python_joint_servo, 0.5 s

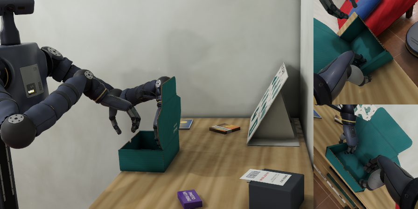R joints 61 38 -64 124 39 -84 55, 501 -74 133, 10 3 -99, 94 33 11, 33, tips 15 23 125, 21 71 125, 4 71 125, -12 72 121, -27 74 109. L joints 51 19 -39 76 66 -89 -57, 586 97 31, 7 14 -99, 0 99 14, 32, tips 15 -23 124, 21 -70 125, 4 -71 125, -12 -71 121, -27 -72 109. Torso joints 665. Base. Camera 975 -1390 510, -26 94 -21, 97 25 -6
right.servo_j([1.071, 0.663, -1.115, 2.171, 0.676, -1.472, 0.961])
right.gripper.move(0.033)
right.move_thumb(0.015, 0.023, 0.125)
right.move_index(0.021, 0.071, 0.125)
right.move_middle(0.004, 0.071, 0.125)
right.move_ring(-0.012, 0.072, 0.121)
right.move_little(-0.027, 0.074, 0.109)
left.servo_j([0.886, 0.328, -0.681, 1.318, 1.144, -1.554, -0.987])
left.gripper.move(0.032)
left.move_thumb(0.015, -0.023, 0.124)
left.move_index(0.021, -0.070, 0.125)
left.move_middle(0.004, -0.071, 0.125)
left.move_ring(-0.012, -0.071, 0.121)
left.move_little(-0.027, -0.072, 0.109)
torso.move(0.665)
base.move(0.000, 0.000, 0.000)

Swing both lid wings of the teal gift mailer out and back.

right.servo_j([1.070, 0.661, -1.115, 2.170, 0.674, -1.474, 0.964])
right.move_middle(0.004, 0.070, 0.125)
right.move_ring(-0.012, 0.071, 0.121)
right.move_little(-0.027, 0.073, 0.109)
left.servo_j([0.885, 0.329, -0.681, 1.317, 1.144, -1.553, -0.988])
left.move_index(0.021, -0.070, 0.126)
left.move_little(-0.027, -0.073, 0.109)
